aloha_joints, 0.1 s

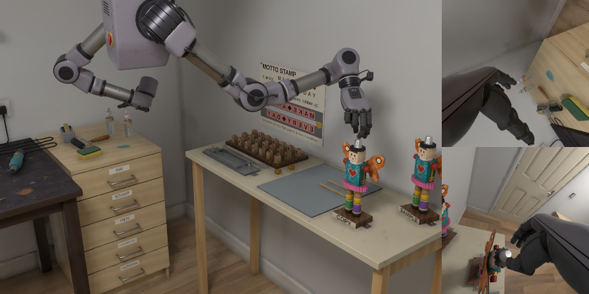R joints 42 3 62 -36 -106 88, 587 -403 1106, 0 0 -100, -18 -98 0, 30, tips 14 24 124, 22 69 125, 5 70 125, -11 40 66, -27 38 59. L joints -55 15 122 -48 -92 32, 23 484 1012, -69 59 -42, -71 -66 24, 96, tips 15 12 123, 26 -105 124, 5 -106 125, -16 -106 122, -40 -102 103. Torso joints 788. Base. Camera -281 -1641 1643, 30 88 -37, 94 -33 -3
[-0.961, 0.265, 2.135, -0.832, -1.609, 0.566, 1.00, 0.015, 0.012, 0.123, 0.026, -0.105, 0.124, 0.005, -0.106, 0.125, -0.016, -0.106, 0.122, -0.040, -0.102, 0.103, 0.739, 0.049, 1.080, -0.632, -1.858, 1.540, 0.31, 0.014, 0.024, 0.124, 0.022, 0.069, 0.125, 0.005, 0.070, 0.125, -0.011, 0.040, 0.066, -0.027, 0.038, 0.059, 0.788, 0.000, 0.000, 0.000]

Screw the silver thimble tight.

[-0.962, 0.266, 2.135, -0.831, -1.609, 0.566, 1.00, 0.015, 0.012, 0.123, 0.026, -0.105, 0.124, 0.005, -0.106, 0.125, -0.016, -0.106, 0.122, -0.040, -0.102, 0.103, 0.706, 0.051, 1.138, -0.628, -1.824, 1.454, 0.31, 0.015, 0.025, 0.124, 0.022, 0.069, 0.125, 0.005, 0.070, 0.125, -0.011, 0.040, 0.066, -0.027, 0.037, 0.059, 0.788, 0.000, 0.000, 0.000]
